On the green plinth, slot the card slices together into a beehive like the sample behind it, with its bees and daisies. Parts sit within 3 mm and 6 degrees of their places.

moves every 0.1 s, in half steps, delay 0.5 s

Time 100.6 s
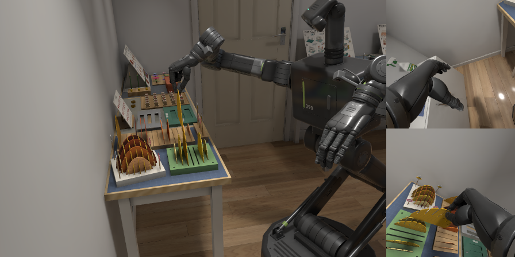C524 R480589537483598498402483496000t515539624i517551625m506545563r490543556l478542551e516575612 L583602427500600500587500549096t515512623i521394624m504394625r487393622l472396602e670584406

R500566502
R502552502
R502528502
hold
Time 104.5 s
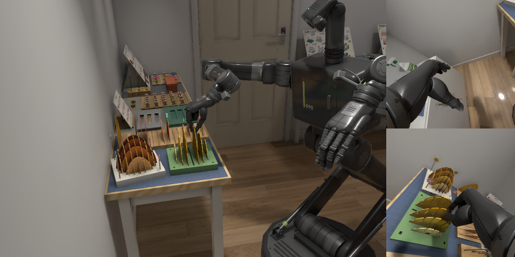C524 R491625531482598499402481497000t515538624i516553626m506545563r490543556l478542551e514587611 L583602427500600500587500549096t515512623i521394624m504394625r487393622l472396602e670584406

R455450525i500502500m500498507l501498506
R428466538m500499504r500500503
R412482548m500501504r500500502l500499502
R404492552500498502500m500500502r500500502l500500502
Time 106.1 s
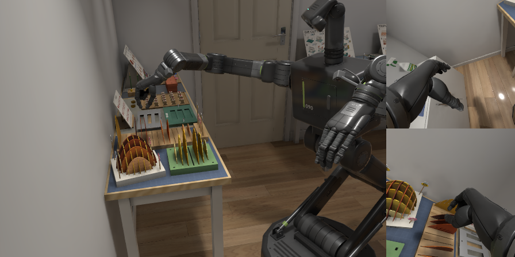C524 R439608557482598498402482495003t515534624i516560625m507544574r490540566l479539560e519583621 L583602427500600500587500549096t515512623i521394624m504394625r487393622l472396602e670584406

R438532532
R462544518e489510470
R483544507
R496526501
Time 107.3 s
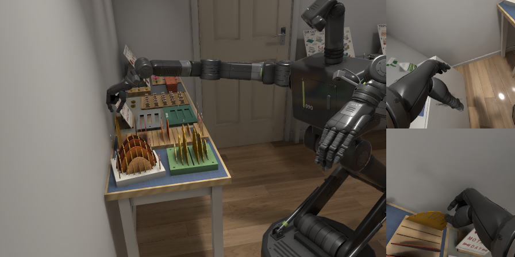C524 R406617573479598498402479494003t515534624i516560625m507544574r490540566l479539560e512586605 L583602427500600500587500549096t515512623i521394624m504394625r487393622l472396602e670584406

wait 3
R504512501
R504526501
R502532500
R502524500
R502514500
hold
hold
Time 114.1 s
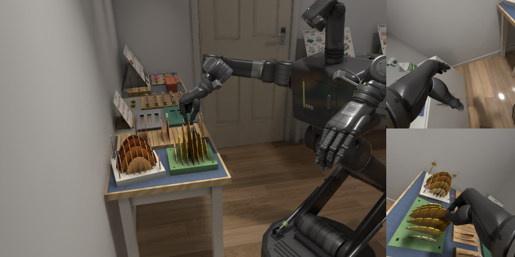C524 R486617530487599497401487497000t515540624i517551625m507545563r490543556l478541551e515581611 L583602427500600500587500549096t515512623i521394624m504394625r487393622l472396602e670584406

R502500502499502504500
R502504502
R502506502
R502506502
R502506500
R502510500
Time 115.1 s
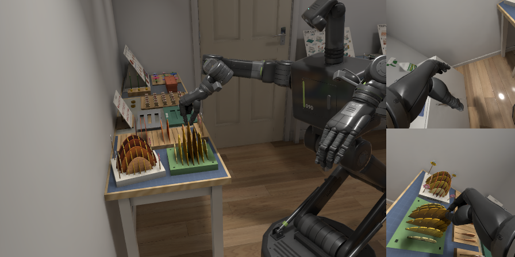C524 R486618530486599497401486498000t515540624i517551625m507545563r490543556l478541551e515582611 L583602427500600500587500549096t515512623i521394624m504394625r487393622l472396602e670584406

R502502502
hold
hold
R502500500t501507498i501494498
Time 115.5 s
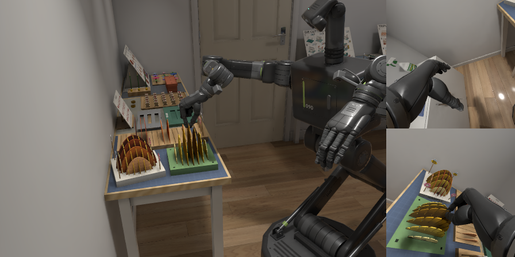C524 R486621530486599497401486498000t515540624i517551625m507545563r490543556l478541551e514584611 L583602427500600500587500549096t515512623i521394624m504394625r487393622l472396602e670584406

Rt501500500i500499500
Rt500499500i500501500
R502496502t500498500i500501500
R500490502t500498500i500502500
R500480502t500497500i499503500
R502460502t500495500i499507500m500498503r500499504l500500503e502478502
R503442509t500497500m500497505l500499503
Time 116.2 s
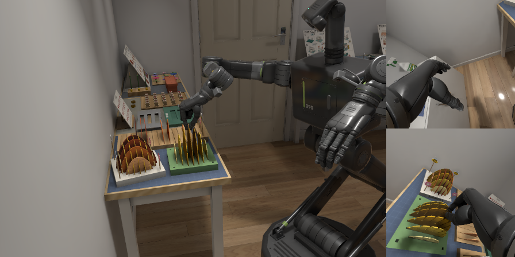C524 R486623530486599497401486498000t515539624i516552626m507545563r490543556l478541551e514585611 L583602427500600500587500549096t515512623i521394624m504394625r487393622l472396602e670584406

R501444527m500499507r500498507l501498506
R499460551500498502500l500499504
R498488579m500500503r500500503l500500503
R497510599502498502500m499500502r500500502l500500502
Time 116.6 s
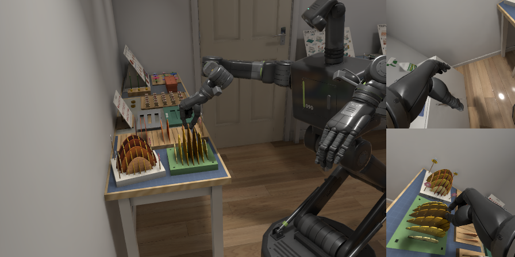C524 R486621530486599497401486498000t515536624i516554626m507545563r490543556l478541551e514584611 L583602427500600500587500549096t515512623i521394624m504394625r487393622l472396602e670584406

R497522607501498504500m499500502r500500502
R497524609501498504500m500500502r500500502
R499524608501498504500m500500502r500500502l501500501
R497524607m500501502
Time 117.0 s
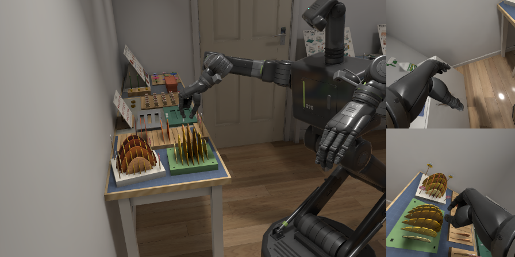C524 R486611535485599497401485497004t515533624i516560626m507543570r490540563l478540556e517580616 L583602427500600500587500549096t515512623i521394624m504394625r487393622l472396602e670584406

R498528605502498502500l501500501
R497536601501498504500
R499552587
R498564567e571508537
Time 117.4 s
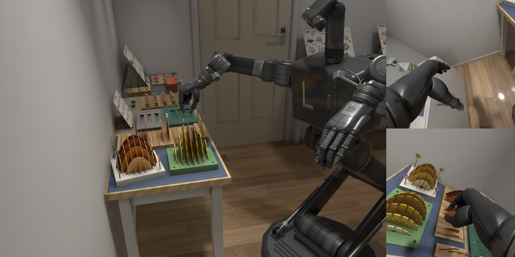C524 R485615556483598498402482496004t515533624i516560626m506543572r490541565l478539558e530585636 L583602427500600500587500549096t515512623i521394624m504394625r487393622l472396602e670584406

R499564538e541506519
R499552516e515508507
R500530502e502504500
hold
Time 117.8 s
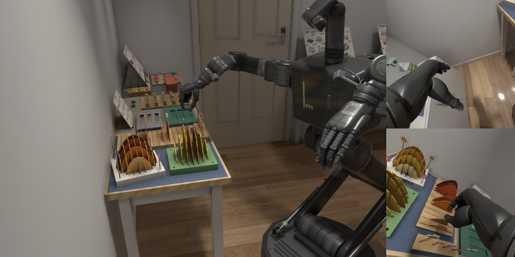C524 R484621578480598498402480494004t515533624i516560626m506544574r490541566l479539559e550588653 L583602427500600500587500549096t515512623i521394624m504394625r487393622l472396602e670584406

hold
hold
R500498500
hold
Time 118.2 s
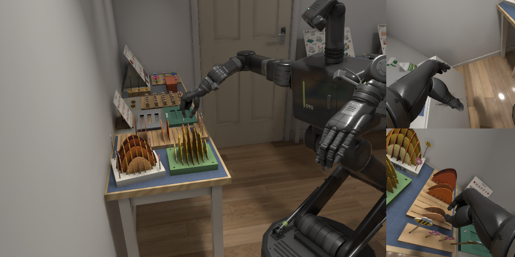C524 R484634588480598498402480494004t515533624i516560626m506544574r490541566l479539559e560590658 L583602427500600500587500549096t515512623i521394624m504394625r487393622l472396602e670584406

R498498500
hold
R498500498
hold
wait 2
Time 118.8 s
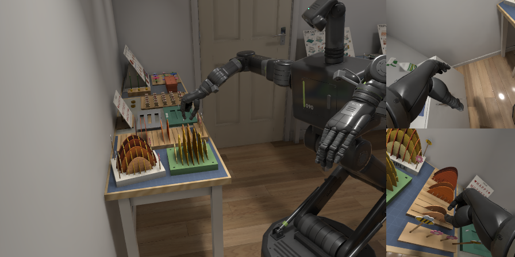C524 R484636588480598498402480494004t515533624i516560626m506544574r490541566l479539559e560590658 L583602427500600500587500549096t515512623i521394624m504394625r487393622l472396602e670584406

hold
hold
hold
R500512500502500502500
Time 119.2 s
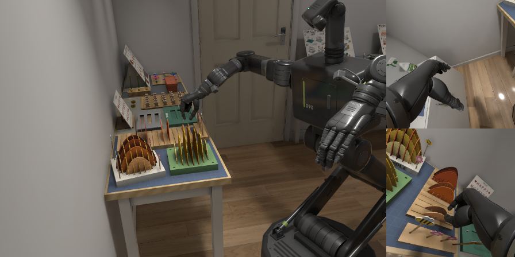C524 R484636588480598498402480494004t515533624i516560626m506544574r490541566l479539559e560590658 L583602427500600500587500549096t515512623i521394624m504394625r487393622l472396602e670584406

R500524500
R500528500
R500524500
R500522500
R500518498
R500510498
hold
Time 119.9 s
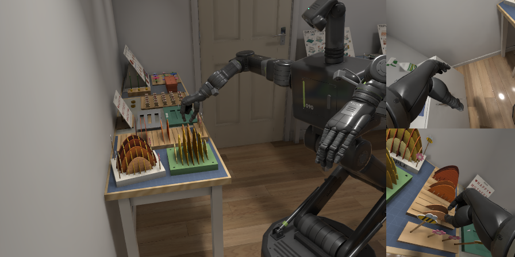C524 R484639588479598499402479494004t515533624i516560626m506544574r490541566l479539559e559590657 L583602427500600500587500549096t515512623i521394624m504394625r487393622l472396602e670584406

R500500500
hold
Rt500503500i500496500
Rt500505500i501494500
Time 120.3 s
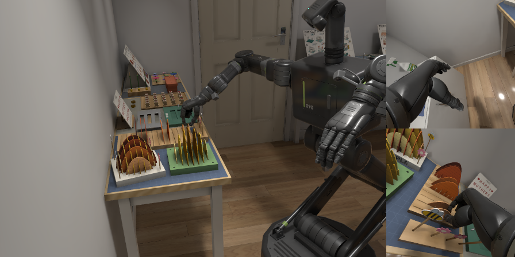C524 R484644588479598499402479494004t515533624i516560626m506544574r490541566l479539559e559589657 L583602427500600500587500549096t515512623i521394624m504394625r487393622l472396602e670584406

Ri501493500
Rt500504500i501493499
R500496500500500498500t500504500
R498482502500500488500t500503500i500498499
R496468499500500480500t501504498i501495498r500500499
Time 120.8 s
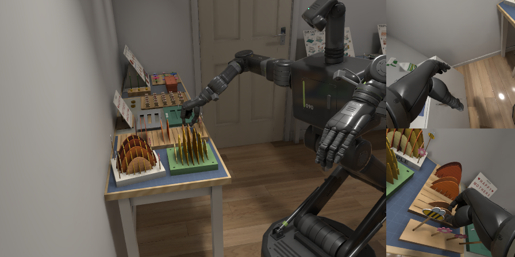C524 R483644588479598499402479494003t515534624i516560626m506544574r490541566l479539559e559589657 L583602427500600500587500549096t515512623i521394624m504394625r487393622l472396602e670584406

R496458497501500482500t501509496i502489496m500500497r500500497l500500498
R498456498t501512495i502486495
R500470500m500500497r500500497l501500497
Rm500500497r500500497
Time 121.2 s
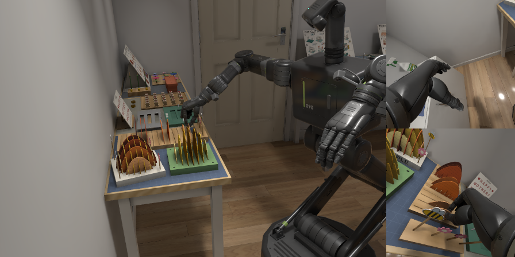C524 R484644588479598499402479494000t515538625i516553626m506544574r490541566l479539559e559589657 L583602427500600500587500549096t515512623i521394624m504394625r487393622l472396602e670584406

Rm500500497l501500498
Rm500500497r500500497l500500498
hold
Rm500500497r500500497l500500498
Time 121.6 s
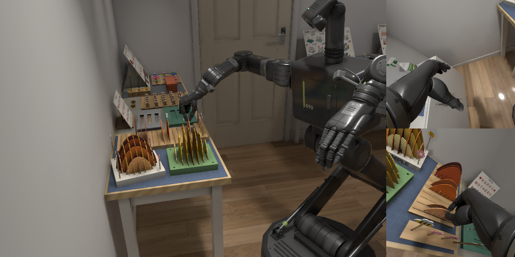C524 R483636588490600500401490494000t515539624i517551625m506544572r490541564l479540558e556589656 L583602427500600500587500549096t515512623i521394624m504394625r487393622l472396602e670584406

R501486496500498500500
R499462492500496500500t502512496m500500497r500501497l500501498
R500440480500488500500
R501432460500476500500m500501498
R502436443500466500500m500501498r500501499l500501499
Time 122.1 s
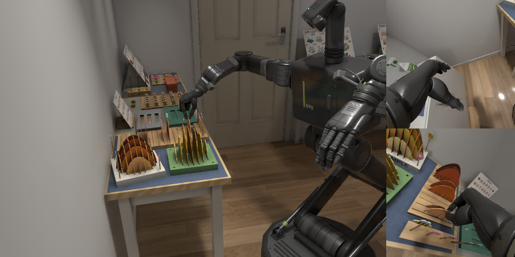C524 R483635588490599500401490494000t515539624i517551625m506544568r490540560l479540554e556589656 L583602427500600500587500549096t515512623i521394624m504394625r487393622l472396602e670584406

R503450438500464500500
R501460435498464500500
R501470435498462500500r499501499
R501474435500462500500
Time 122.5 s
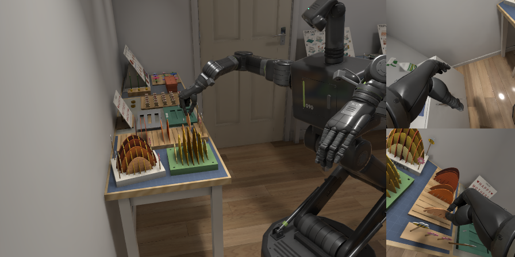C524 R483629586490599499401490490000t515539624i517551625m506544564r490541557l479540552e555589656 L583602427500600500587500549096t515512623i521394624m504394625r487393622l472396602e670584406

R504476434500462500500
R504474434498462500500
R503474436498462500500
R501476437498462500500
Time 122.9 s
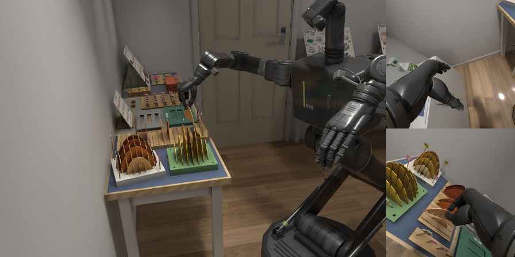C524 R484618574491599496406490466000t515539624i517551625m506545563r490542557l478541551e549588652 L583602427500600500587500549096t515512623i521394624m504394625r487393622l472396602e670584406

R501476437498462500500e461484467
R503474436500462500500
R503474436500464500500
R503476436498464500500
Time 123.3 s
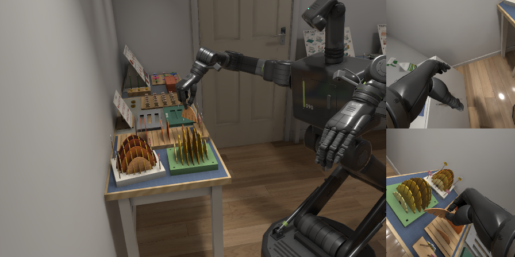C524 R484612560492600494419490442000t515539624i517551625m506545563r490542556l478541551e540586646 L583602427500600500587500549096t515512623i521394624m504394625r487393622l472396602e670584406

R501476435498462500500
R503478436498462500500
R503482436498462500500
R503488436498462500500
